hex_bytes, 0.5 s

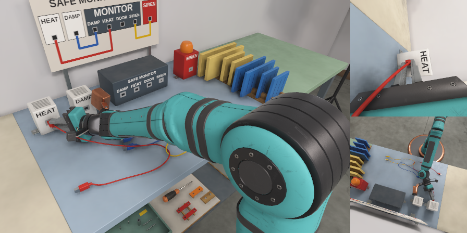R -381 532 613, -95 22 24, -20 -98 8, 13. Camera 579, 2 62 78, 100 -4 0

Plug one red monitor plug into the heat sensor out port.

8027FC8067F6803800B95
